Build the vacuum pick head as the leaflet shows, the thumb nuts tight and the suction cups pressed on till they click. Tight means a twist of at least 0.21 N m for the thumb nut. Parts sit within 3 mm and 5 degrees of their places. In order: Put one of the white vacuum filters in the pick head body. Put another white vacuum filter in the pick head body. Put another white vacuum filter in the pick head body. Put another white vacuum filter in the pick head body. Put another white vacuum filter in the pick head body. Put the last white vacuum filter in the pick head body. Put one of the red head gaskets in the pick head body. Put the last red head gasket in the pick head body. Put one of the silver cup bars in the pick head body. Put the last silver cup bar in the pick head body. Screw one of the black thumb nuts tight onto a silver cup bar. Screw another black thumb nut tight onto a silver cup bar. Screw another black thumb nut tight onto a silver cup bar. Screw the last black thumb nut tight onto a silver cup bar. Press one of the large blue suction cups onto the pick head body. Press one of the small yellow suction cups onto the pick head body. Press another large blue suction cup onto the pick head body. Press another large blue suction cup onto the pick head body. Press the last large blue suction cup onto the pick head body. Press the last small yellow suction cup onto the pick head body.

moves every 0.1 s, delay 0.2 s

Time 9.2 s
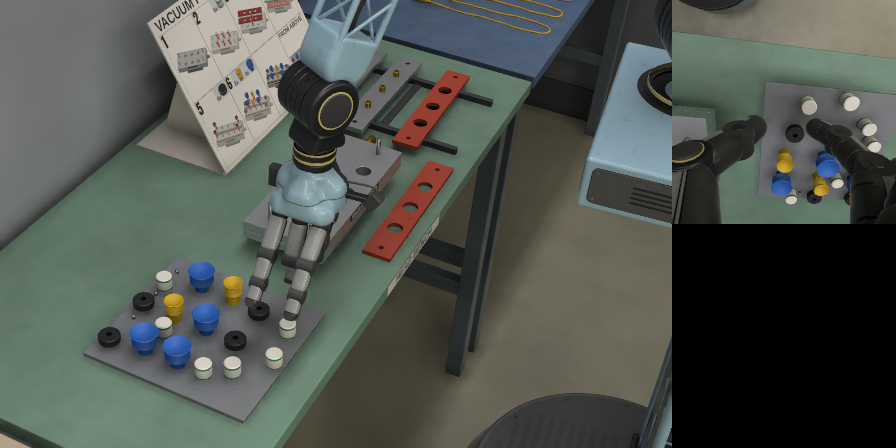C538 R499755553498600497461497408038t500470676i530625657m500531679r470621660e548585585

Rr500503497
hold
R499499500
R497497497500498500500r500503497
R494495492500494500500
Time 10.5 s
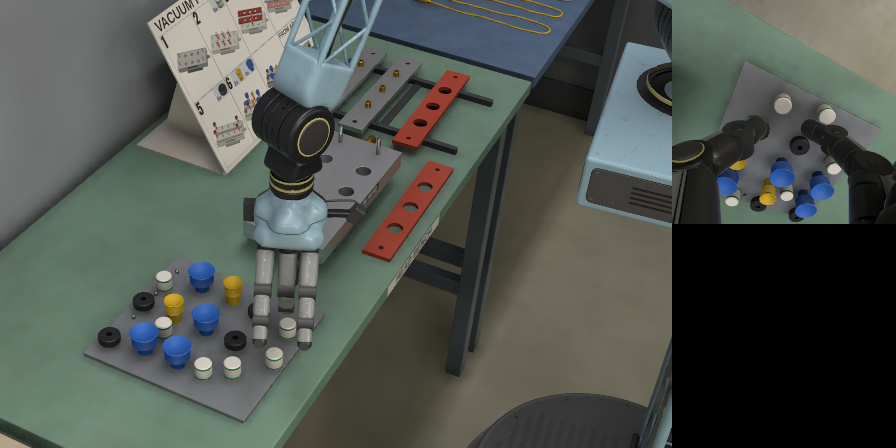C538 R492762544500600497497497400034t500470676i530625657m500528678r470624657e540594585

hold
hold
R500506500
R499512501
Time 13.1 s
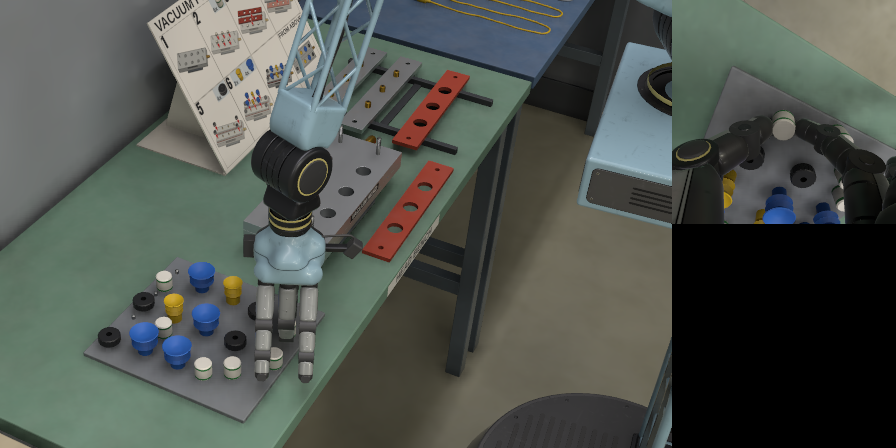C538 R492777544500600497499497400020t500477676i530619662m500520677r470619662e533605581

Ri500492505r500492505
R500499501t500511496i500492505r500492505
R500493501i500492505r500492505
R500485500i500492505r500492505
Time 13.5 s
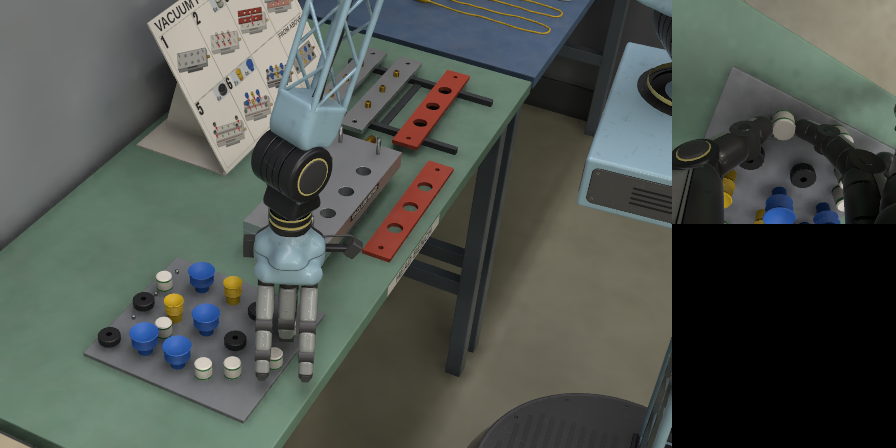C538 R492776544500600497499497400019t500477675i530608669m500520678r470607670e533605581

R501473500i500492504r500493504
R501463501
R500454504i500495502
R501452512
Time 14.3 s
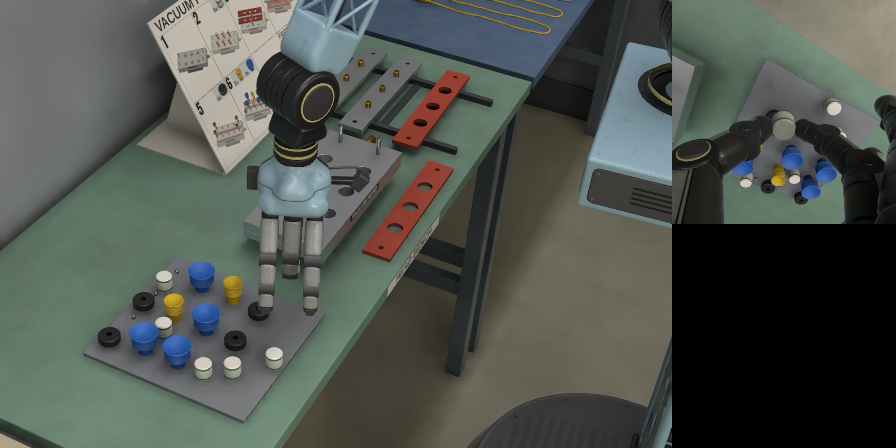C538 R493751553499600497499497400019t500477675i530595676m500520678r470598675e546587592

R504500557
R503500557
R503501557500501500500
R503500557
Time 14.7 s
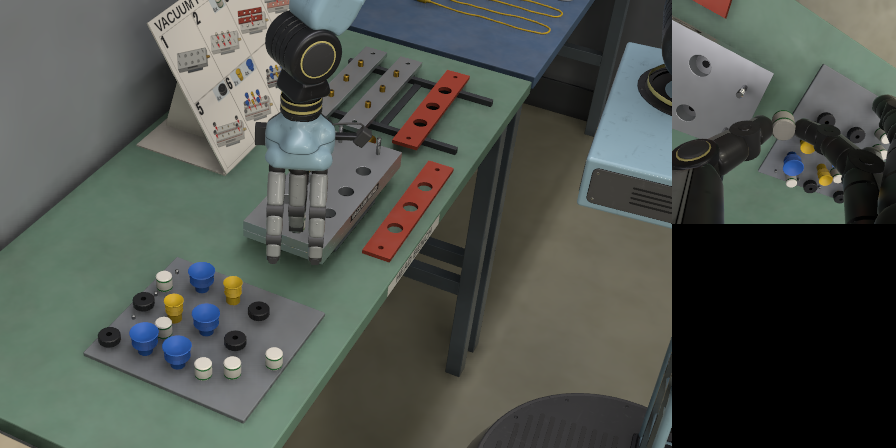C538 R494750578500600496498496400019t500477675i530594676m500520678r470597676e551585608

R503500556501501500500
R503500556
R503501556
R503503554
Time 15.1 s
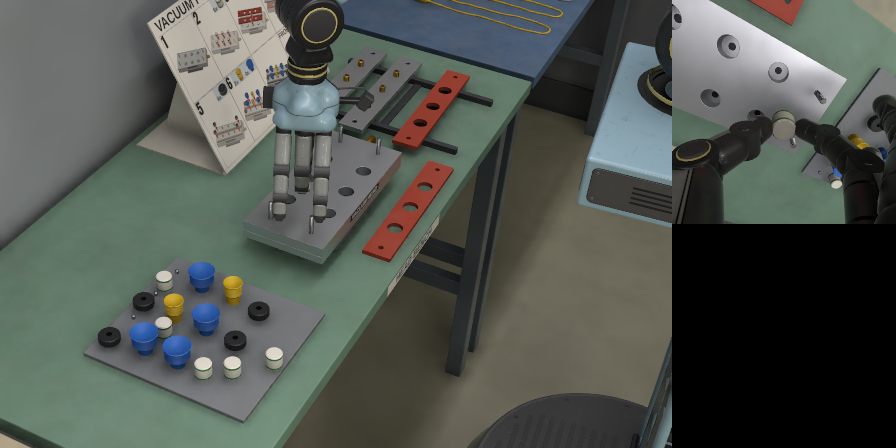C538 R496750603500600497497497400019t500477675i530594676m500520678r470597676e556584624

R502514540
R502524522
R500524508
R500517502
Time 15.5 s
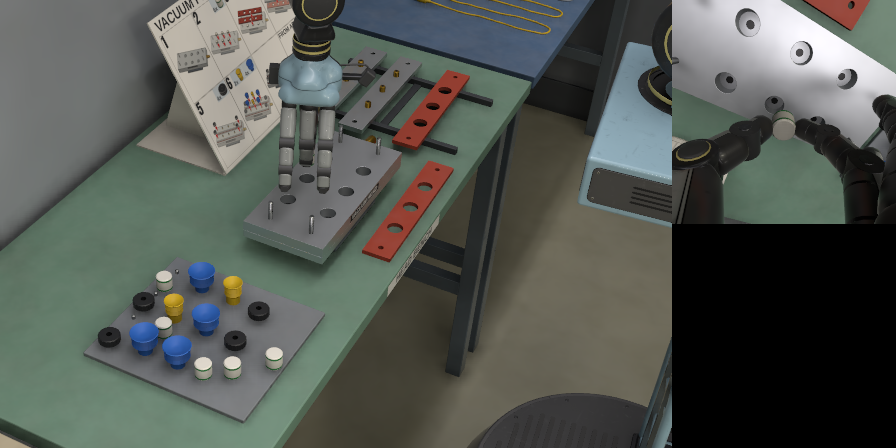C538 R497754624500600496497496400019t500477675i530594676m500520678r470597676e560587637

R501508500
hold
hold
hold
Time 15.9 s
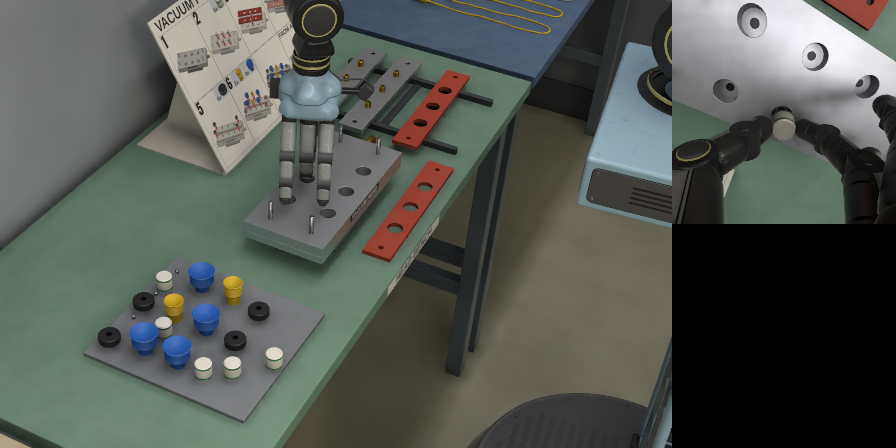C538 R497761625500600497497497400019t500477675i530594676m500520678r470597676e555592638

hold
R500501501
R501503502500501500500
R501505502
R500505500
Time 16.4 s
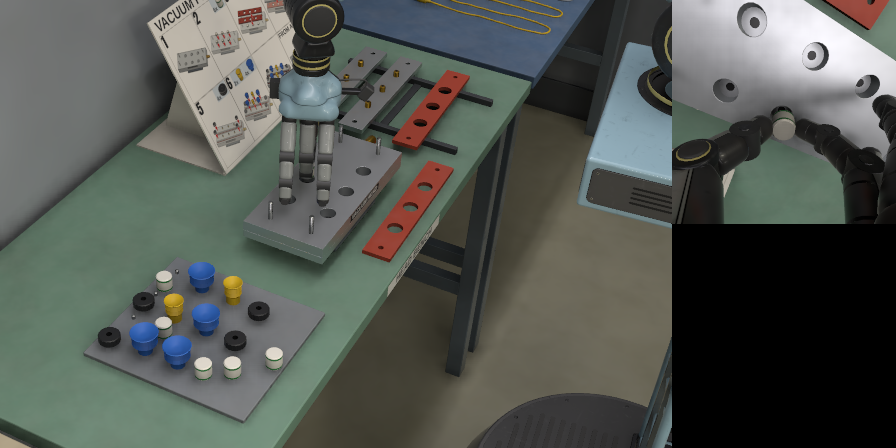C538 R498761625500600497496497400019t500477675i530594676m500520678r470597676e555592638

R500505500
R500504500
hold
R501501500
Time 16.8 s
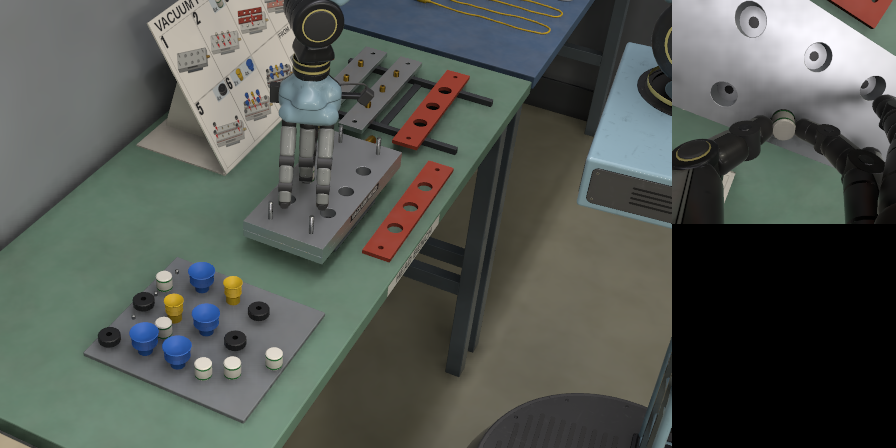C538 R498763625500600497496497400019t500477675i530594676m500520678r470597676e554593638

hold
R500500500
Rt500508497m500487495
Rt500503499m500496499
R500499500t500499500m500501500
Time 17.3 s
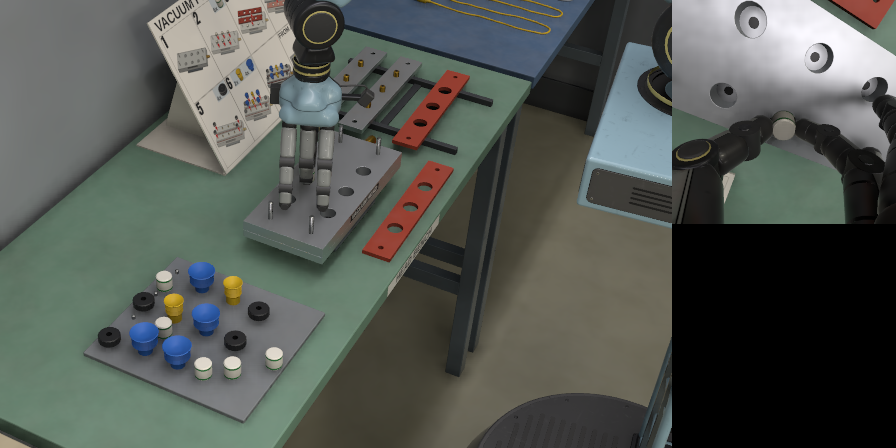C538 R498764625500600497496497400019t500477675i530594676m500520678r470597676e553594638

hold
Rt500499500
Rt500499500m500500499
Rt500497500i500502499m500503500r500502499
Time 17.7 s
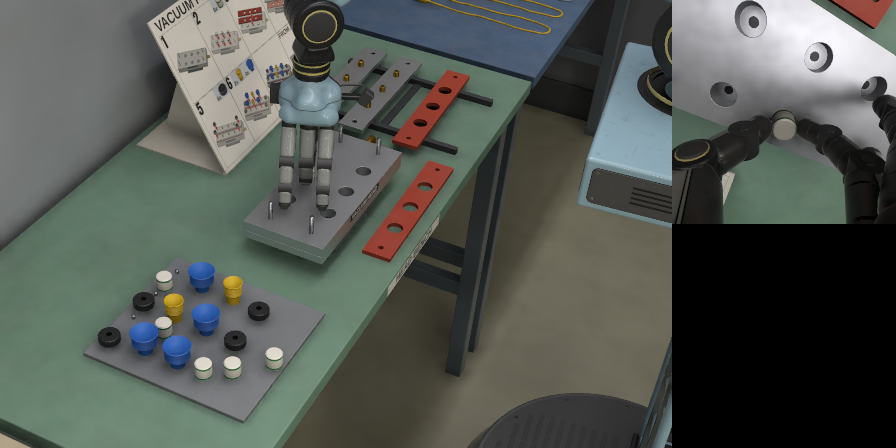C538 R498763625500600497496497400023t500476676i530594676m500522678r470597676e554594638

Rt500494500i500511494m500506500r500510494
Ri500517491r500516490
Rt500497500i500522487m500503500r500516490
Ri500517489r500515489
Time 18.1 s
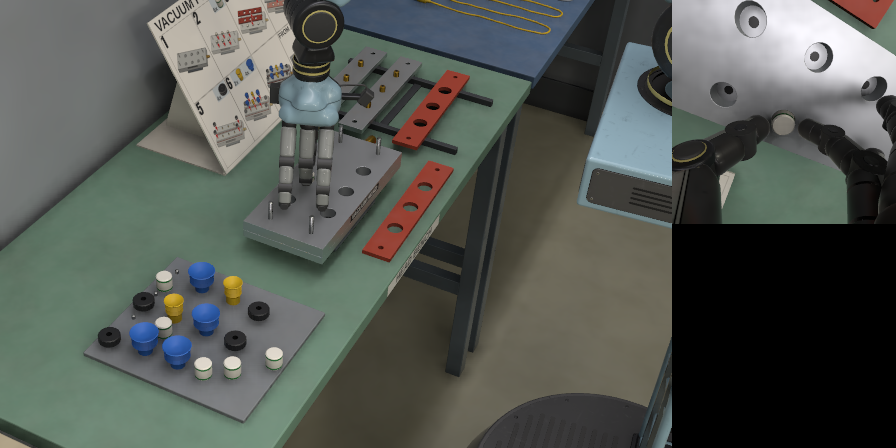C538 R498763625500600497496497400032t500471676i530604671m500527678r470606671e554594638

R500498500i500512491r500512491
R500492500i500507494r500509493
R501484499i500505496
R500475494
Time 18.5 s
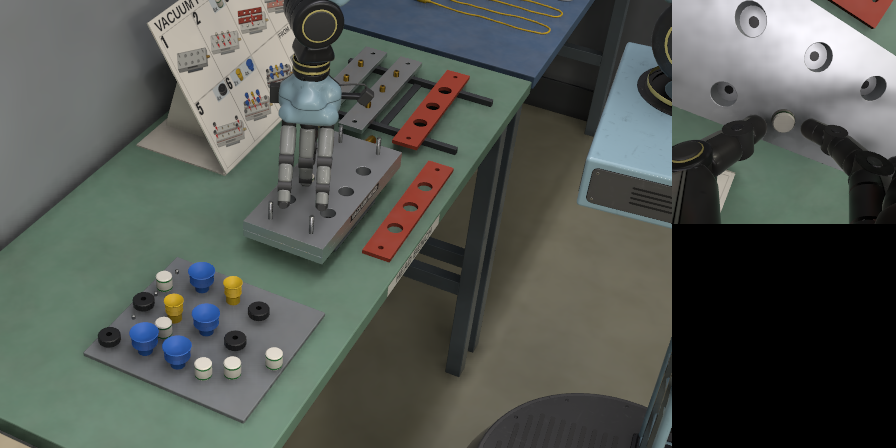C538 R497763625500600497496497400034t500470676i530621660m500527678r470621660e554593638

R498471484500499500500
R497479465
R496491448500499500500
R494498441500498500500r500500499
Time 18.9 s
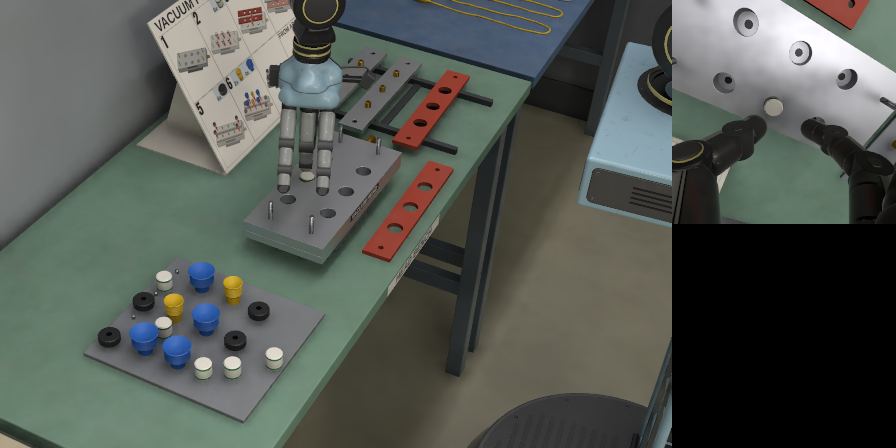C538 R497752620499600497497497400034t500470676i530625657m500527678r470624657e559587636

R494499440
R495499441499498500500r500501499
R495500441499497500500r500503497
R495500441r500503497
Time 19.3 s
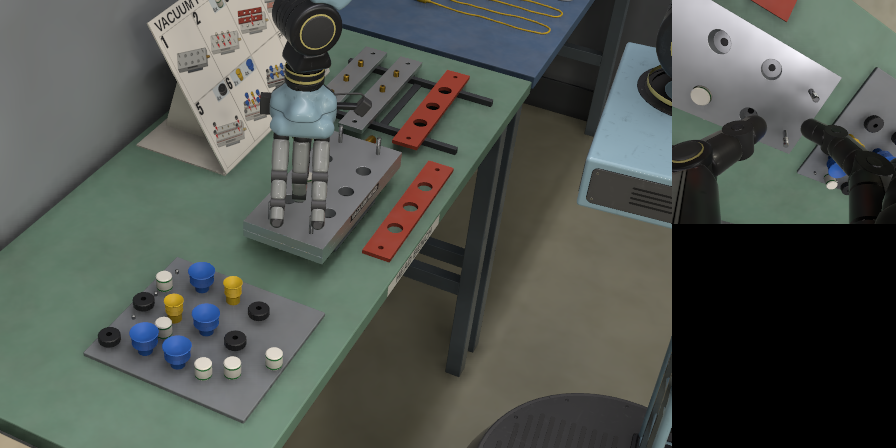C538 R494751595500600497499497400034t500470676i530625657m500527678r470621661e554585621

R495500441500498500500r500505496
R495500441500497500500
R494500441500497500500
R494499441500498500500
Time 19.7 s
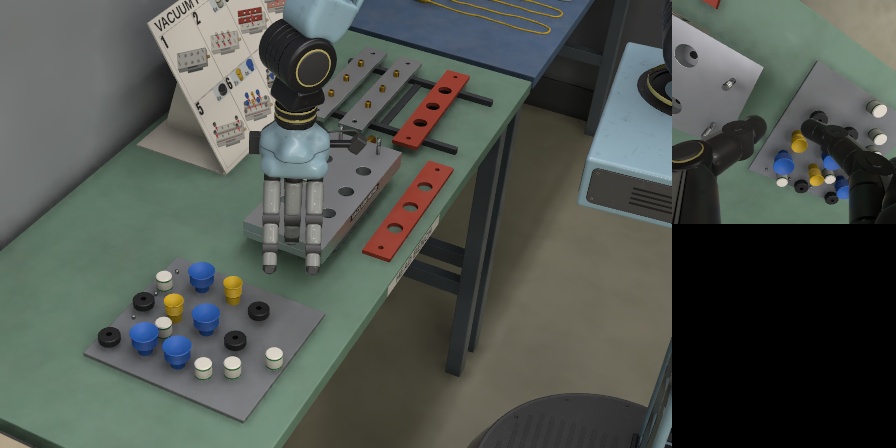C538 R492751568500600497502497400034t500470676i530625657m500527678r470621660e549586606

R495501441500498500500r500502498
R496510444499498500500
R495520450499498500500
R497529465
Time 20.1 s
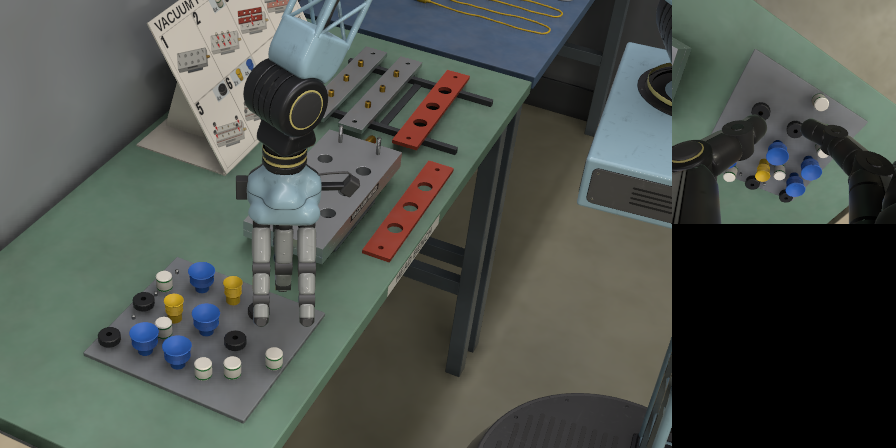C538 R489752542500600497506497400034t500470676i530625657m500527678r470623658e544590590

R499533481500499501500
R500527493
R500518498
R500508501r500503497
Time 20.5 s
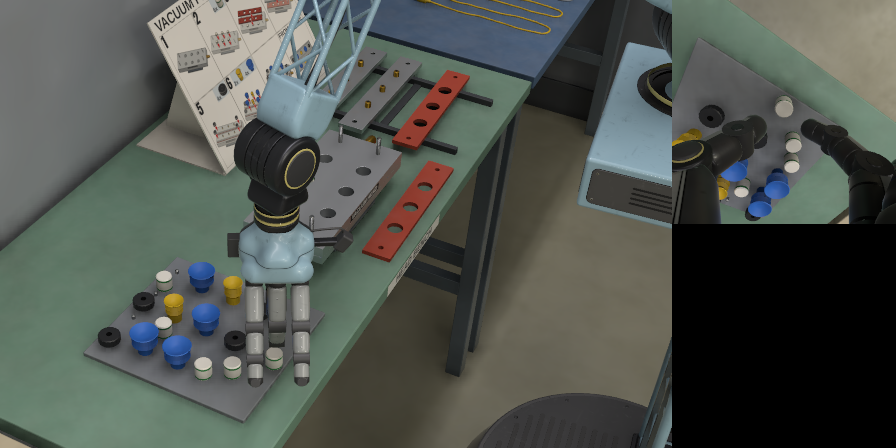C538 R488764529501600498507498400034t500470676i530625657m500528678r470623659e537600578

R500502501
R500500501
hold
R500501500
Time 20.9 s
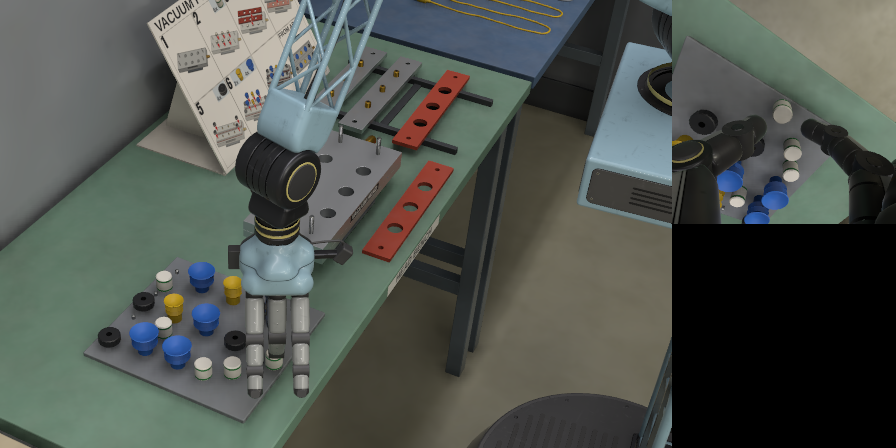C538 R488768529500600497507497400034t500470676i530625657m500528678r470622659e535603576

R500506500500499500500
R499511500
R499516500
R500516500
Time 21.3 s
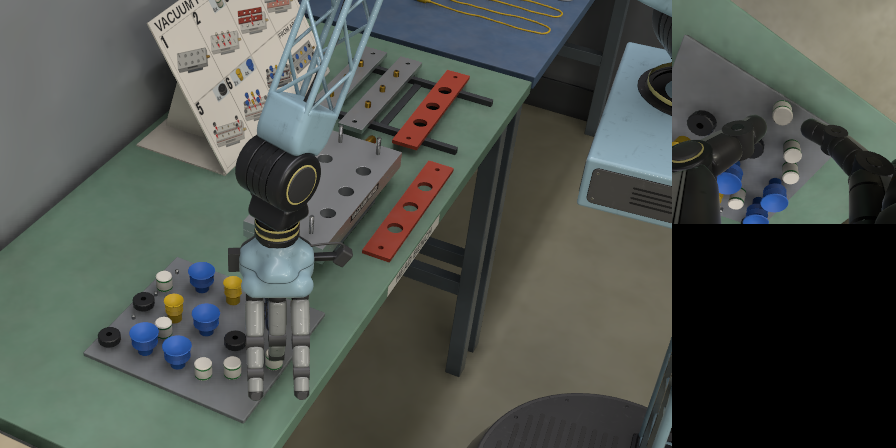C538 R488769529500600497508497400034t500470676i530625657m500528678r470622659e534604576

R501513500
R500509500
R500504501
R500501501
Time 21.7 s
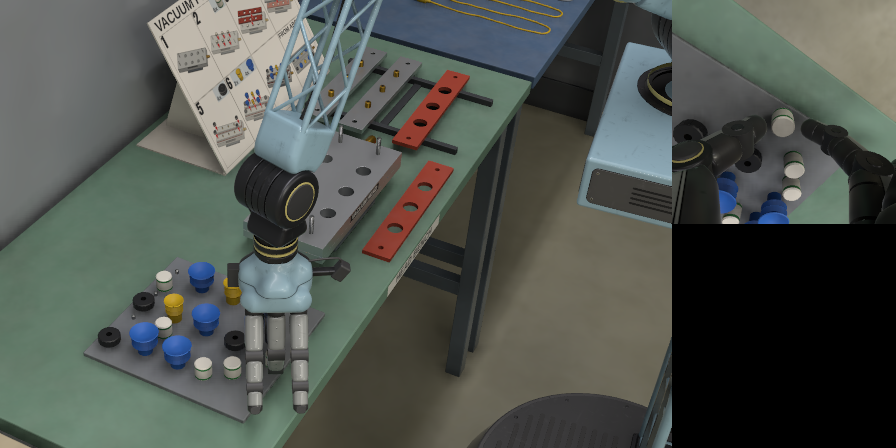C538 R487776528500600497508497400034t500470676i530625657m500528678r470622659e531609574

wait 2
Rt500503500m500497500r500502498
Rt500507500m500494500
Rt500506500m500491500
Rm500495500r500503497
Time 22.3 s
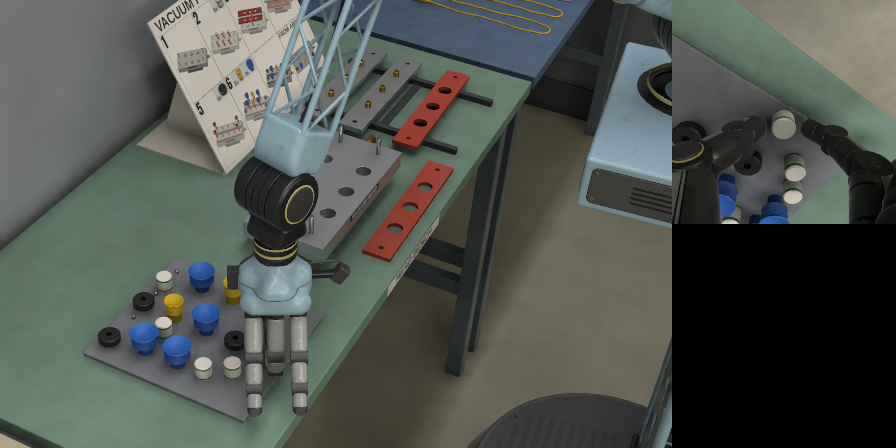C538 R487777529500600497508497400033t500471676i530625657m500527678r470622659e531609574

Rt500505500m500495500
Rt500504499i500499501m500495498r500503498
Rt500507497i500496504m500488495r500499501
Rt500510496i500492507m500483493r500494504
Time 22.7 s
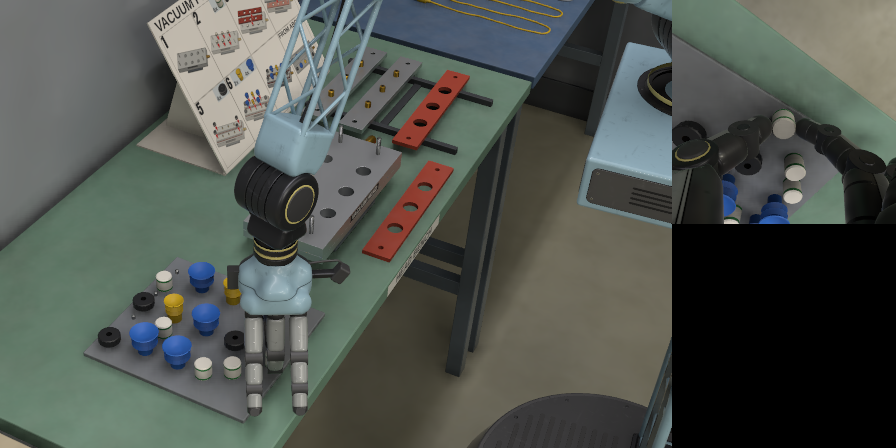C538 R487776529500600497508497400022t500476676i530625657m500521678r470621660e531609574

Ri500491507r500492506
Rt500511496i500492506m500483494r500492506
Ri500492506r500492505
Ri500492505r500492505
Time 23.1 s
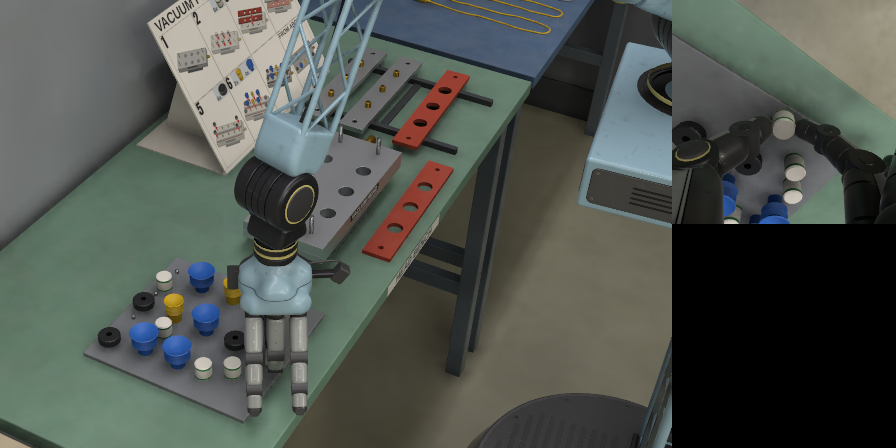C538 R487776529500600497508497400020t500477675i530616664m500520677r470615664e531609574

Ri500492505r500492505
R500496500i500494504r500492505
R500489500i500493504r500492505
R501478500r500492504
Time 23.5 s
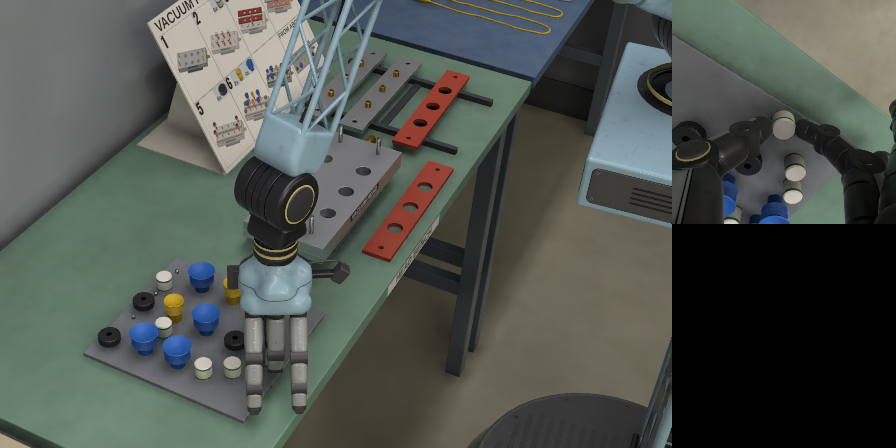C538 R487776529500600497508497400019t500477675i530606671m500520678r470606671e531609574

R501467501i500497501
R501459507i500497501r500496502
R502454519i500497501r500497501
R505460533i500495502
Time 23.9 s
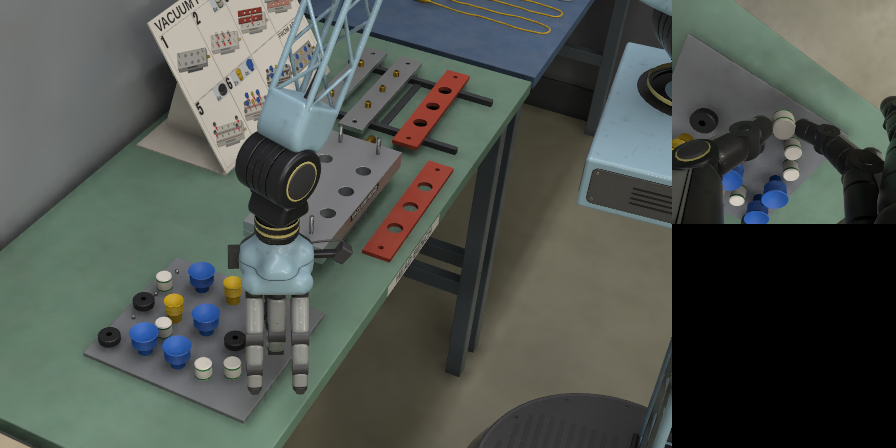C538 R488765529500600497508497400019t500477675i530601674m500520678r470597675e535603576

R507474547
R508488555
R508496558
R508499558500500499500
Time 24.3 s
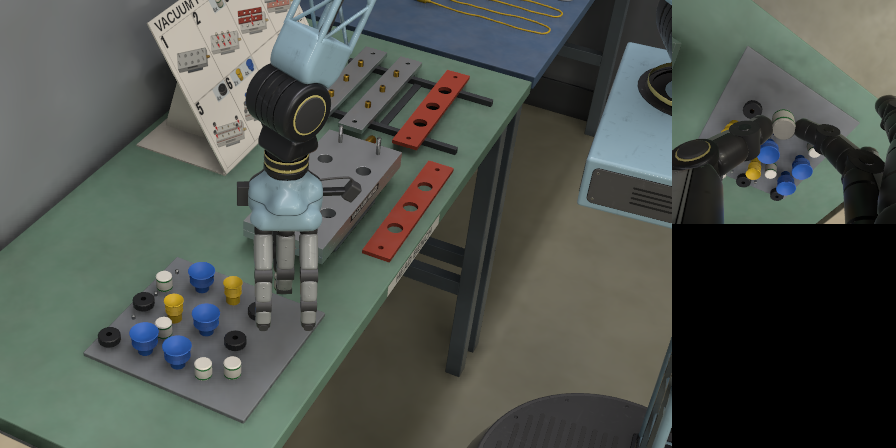C538 R490751545499600497508497400019t500477675i530596676m500520678r470595676e544590589

R509500558
R508500558
R508500558
R509500558500499500500
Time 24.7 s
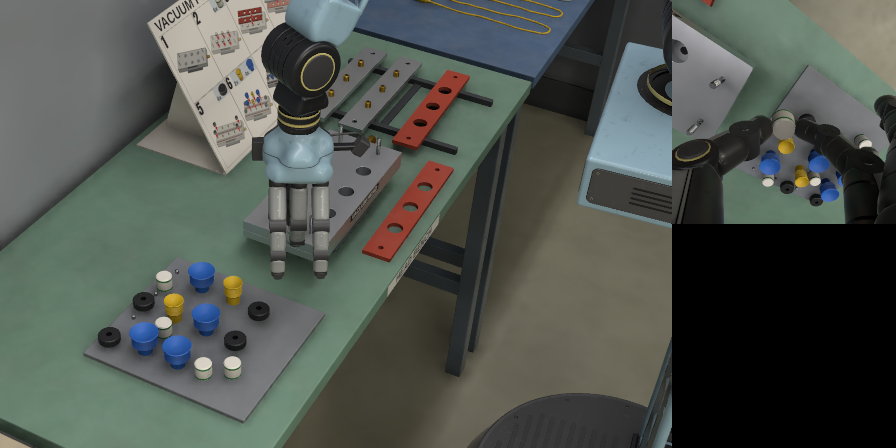C538 R494750571500600497509497400019t500477675i530596676m500520678r470594676e549586605

R508500558
R509500558
R508500557
R508500557
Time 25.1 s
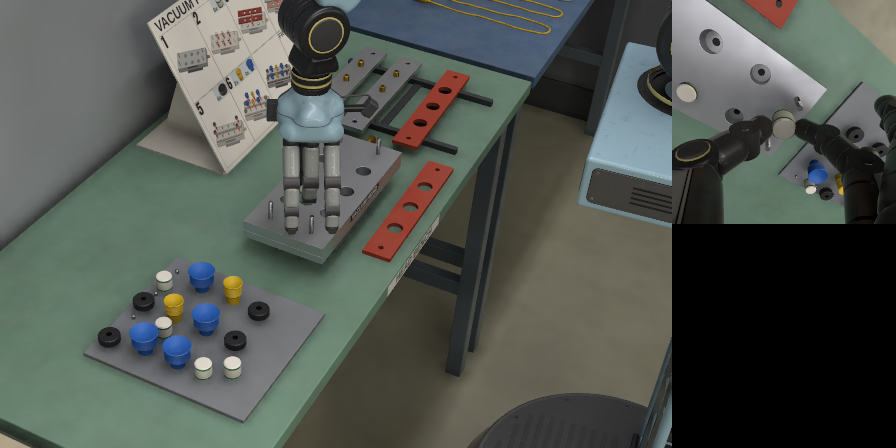C538 R499750600500600496510497401019t500477675i530596676m500520678r470594676e557584625

R508500558
R508500558
R508500558
R508508548
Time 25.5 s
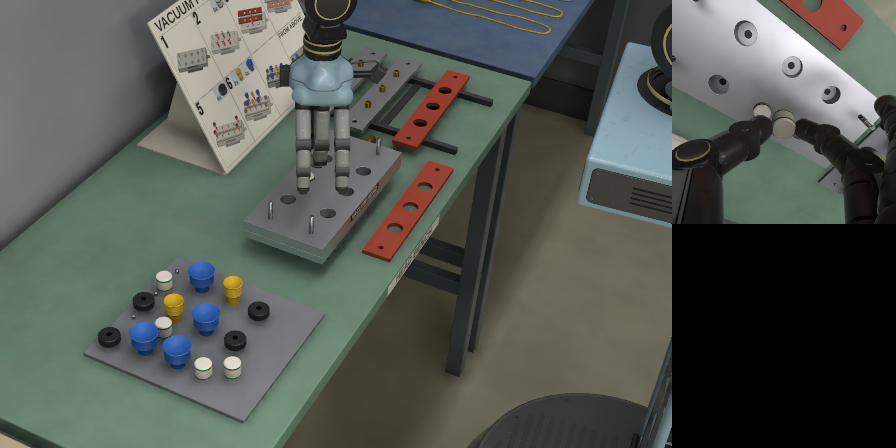C538 R502750622500600497510497401019t500477675i530596676m500520678r470594676e563584636

R506521532
R502526516
R500521505
R500512500
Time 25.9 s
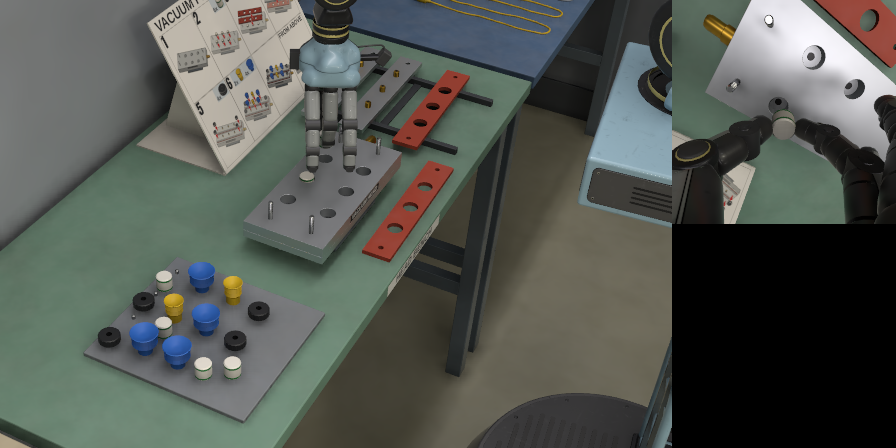C538 R505756640500600496510496401019t500477675i530595676m500520678r470594676e567588649

hold
hold
hold
hold
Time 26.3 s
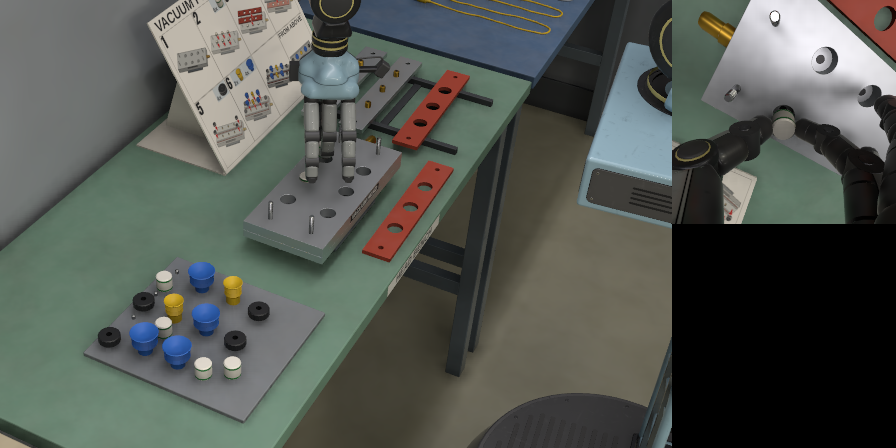C538 R505761641500600497509497400019t500477675i530595676m500520678r470594676e563592650

R500501500
R500503500
R500505500
R500505500
R500505500
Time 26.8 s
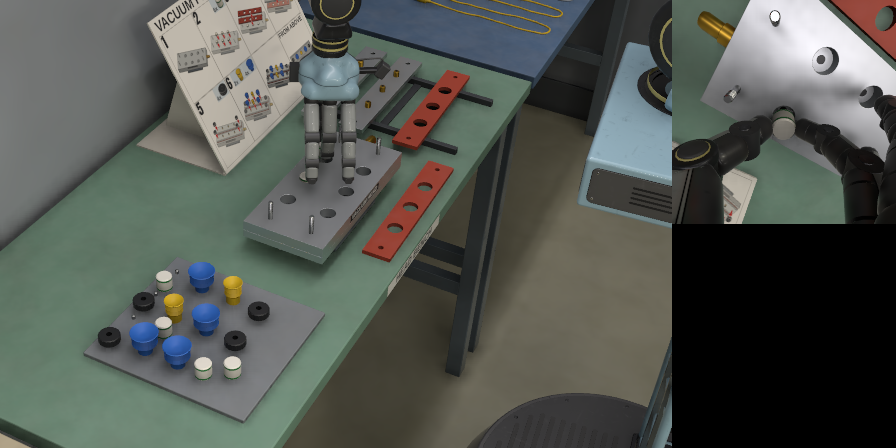C538 R505761641500600497509497400019t500477675i530596676m500520678r470594676e563592650

R501505500
R500504500
hold
hold
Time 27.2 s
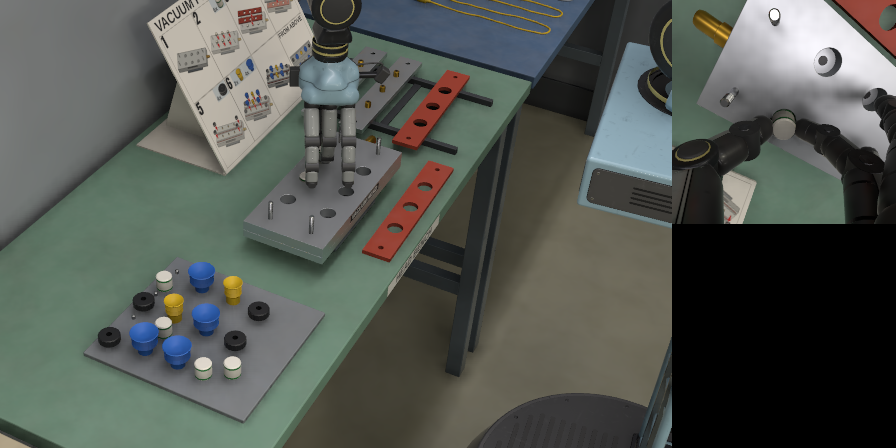C538 R505764641500600497509497400019t500477675i530595676m500520678r470594676e561593650

Rt500508498m500487496
R500499500t500503499m500496499
Rt500499500m500501500
hold
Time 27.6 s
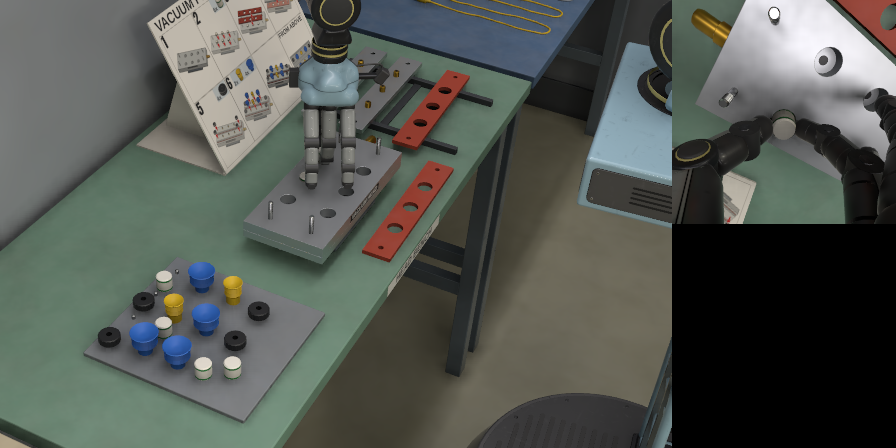C538 R505764641500600497509497400020t500477675i530595676m500520678r470594676e561594650

Rt500499500
Rt500499500m500500499
Rt500497500m500502500
Rt500494500i500510495m500506500r500510495
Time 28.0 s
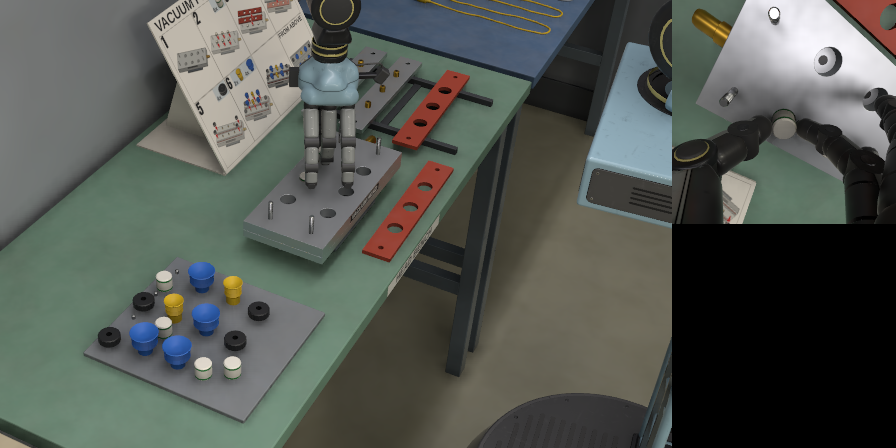C538 R505763641500600497509497400023t500476675i530596676m500522678r470594676e561594650

Ri500517491r500519489
Rt500497500i500517490r500520488
Ri500516489m500501500r500518488
R500499500i500513490r500513491
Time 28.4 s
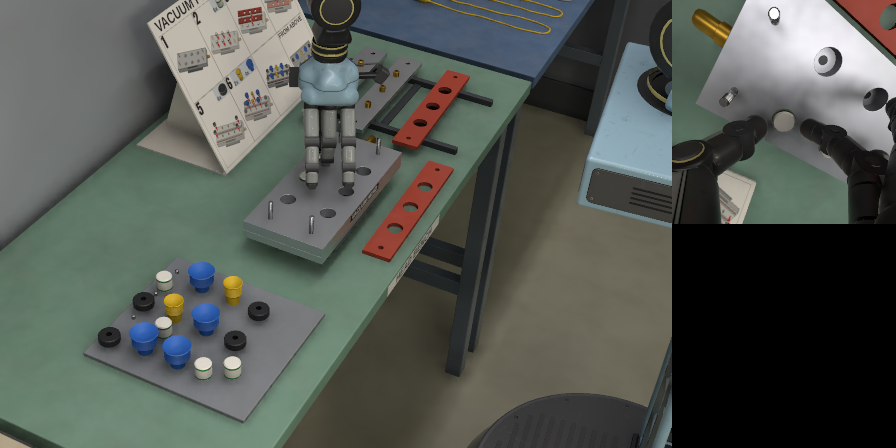C538 R505763641500600497509497400033t500471676i530608670m500527678r470607669e561594650

R500493500i500510492r500508494
R500485499r500504497
R499475494500499500500
R496470485
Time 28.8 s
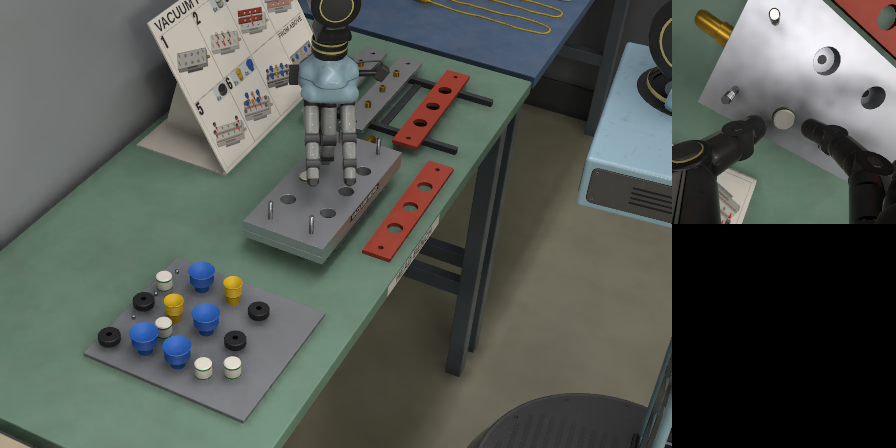C538 R505761641500600497509497400034t500470676i530623659m500528678r470624658e562593650

R492478468500498499500i500501499r500501499
R487490451500496499500
R484498443500495500500
R484499442500495500500r500502498
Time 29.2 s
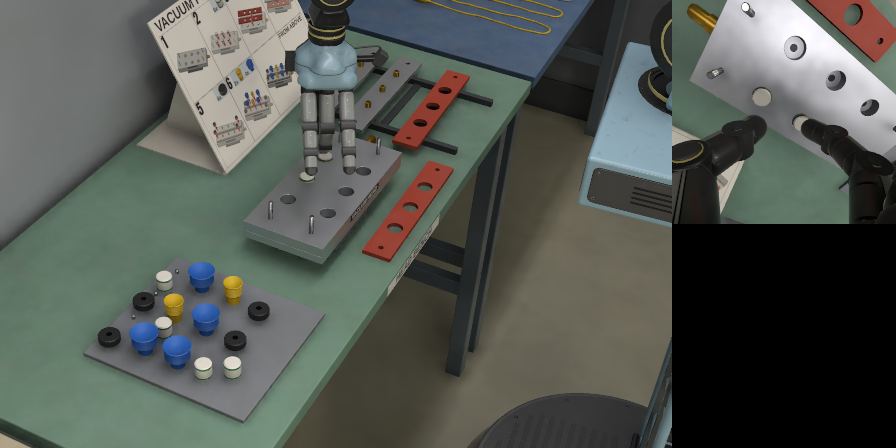C538 R502751630500600497512497401034t500470676i530624657m500528678r470623658e566586645

R486499443500495500500
R485500443500494500500
R485500443499494500500
R486500443499494500500
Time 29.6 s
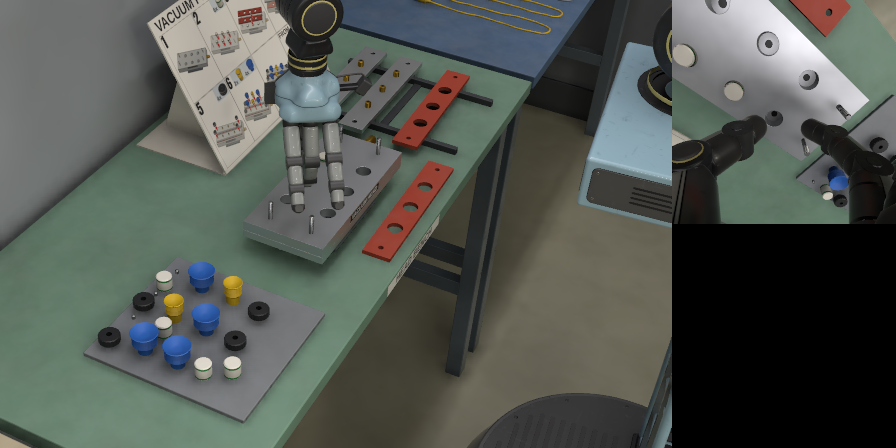C538 R495751605501600498520497402034t500470676i530624657m500528678r470623659e557586631

R486500443500493500500
R486500443500493500500
R485500443500494500500
R485500444499494501500
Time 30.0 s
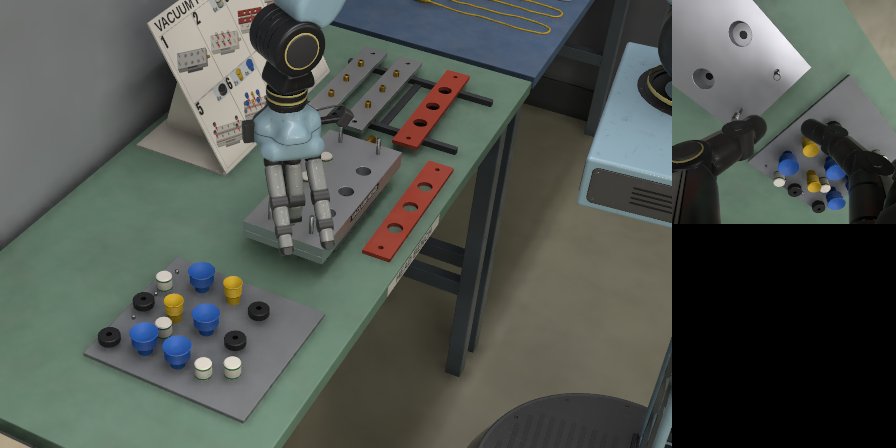C538 R489751580501600498530497405034t500470676i530624657m500528678r470623659e549589618

R485500443499493501500
R485499443500493500500
R486500443500494500500
R486502444499495501500
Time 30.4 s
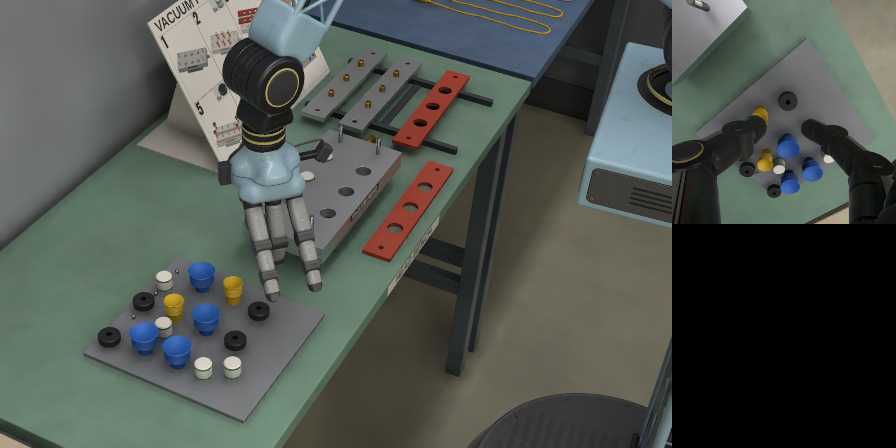C538 R482751555501600497539497408034t500470676i530624657m500528678r470623659e542594605

R487510446499495501500
R487520452500495500500
R491530466500496500500
R495533482500497501500
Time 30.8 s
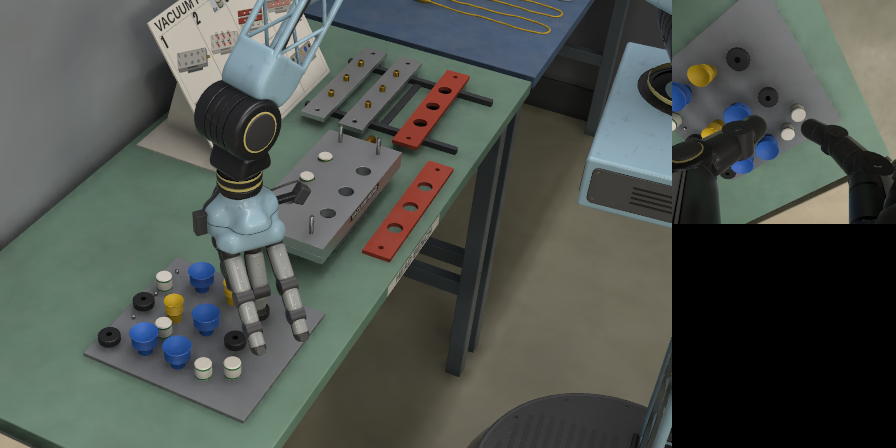C538 R475754531502600497546497411034t500470676i530625657m500528678r470623659e534602591

R499526494
R500517499
R500509501
hold
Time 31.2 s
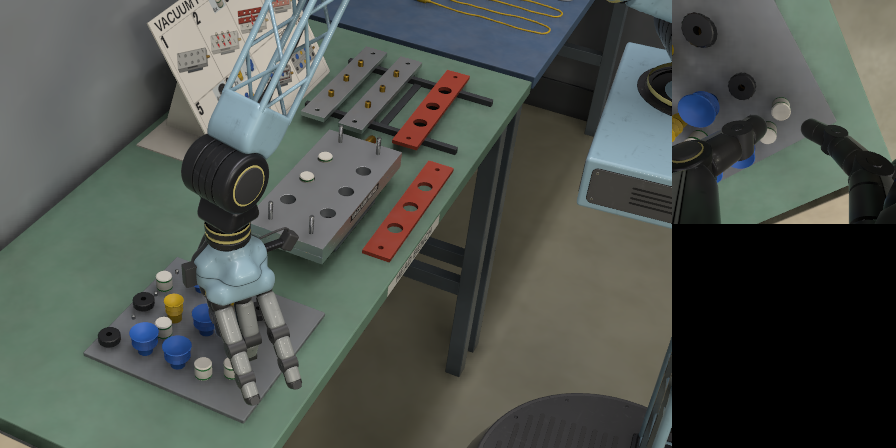C538 R473767523502600498549497413034t500470676i530625657m500528678r470623659e527614582

hold
hold
R500506500
R500512501
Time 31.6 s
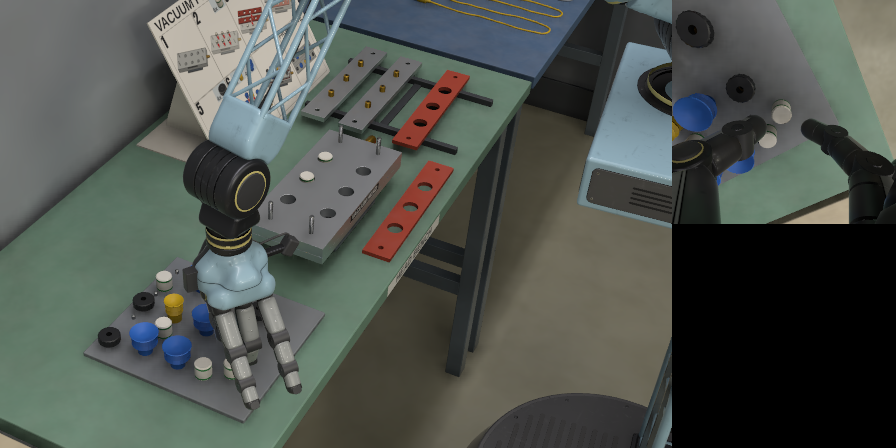C538 R473768523501600498549497413034t500470676i530625657m500528678r470623659e527614582

R500516501
R500516501
R500513500
R500509500
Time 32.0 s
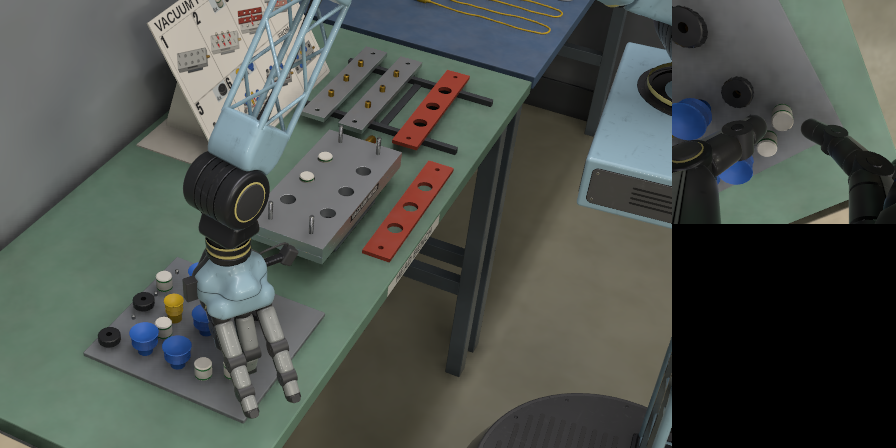C538 R473773523502600498549497413034t500470676i530625657m500528678r470623659e526617581

hold
hold
R500500500
hold
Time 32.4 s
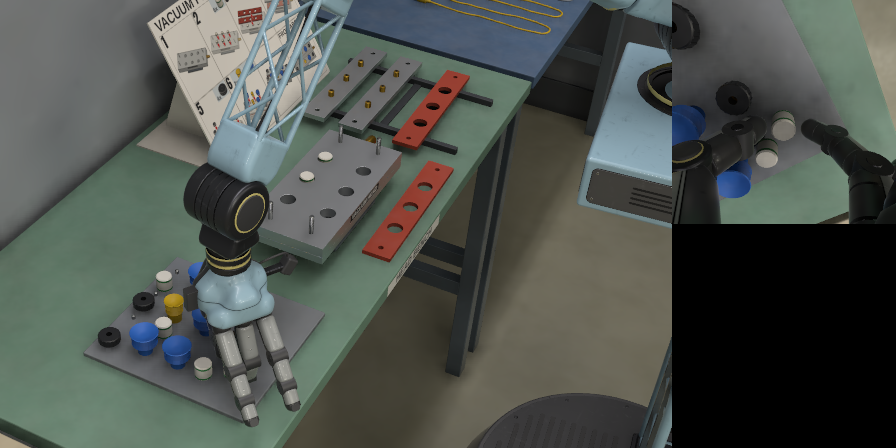C538 R473776523502600498549497413034t500470676i530625657m500528678r470623659e524620581

Rt500501500m500498500r500502498
Rt500505500m500495500
Rt500508500
Rt500504500m500495500
Rt500504500m500495500
